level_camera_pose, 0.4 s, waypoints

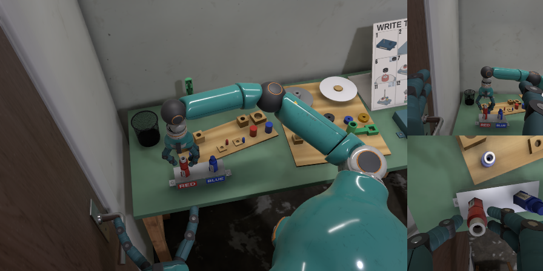R -125 947 683, 0 100 0, 100 0 8, 35, tips 0 -27 146, 12 25 147, -12 26 147. L -129 640 321, -18 -11 98, 98 3 19, 126, tips 0 75 145, 12 -74 147, -12 -74 147. Base. Camera 1068, -5 77 64, 100 6 0
R469737421500600500600500508035t500500500i500500500m500500500 L468660330482489598598503519126t500500500i500500500m500500500 B500500500

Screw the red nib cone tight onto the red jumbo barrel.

R469737421500600500600500508023t500507500i500493500m500493500 L468660330482490598598503519126
